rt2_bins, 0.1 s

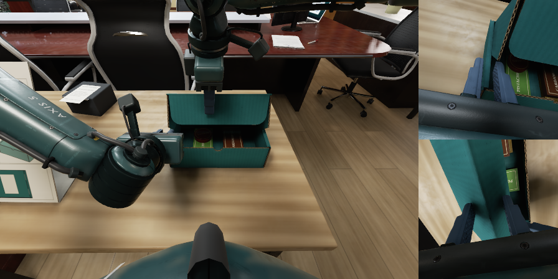R 469 -2 173, 20 0 -98, -98 2 -20, 41. L 428 103 107, 88 -2 -47, -3 -100 -1, 16. Base. Head 0 44. Camera 111 0 396, 72 0 -69, 0 -100 0

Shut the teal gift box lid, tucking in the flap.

0 126 128 124 127 120 128 166 132 145 130 128 137 128 218 128 128 128 128 128
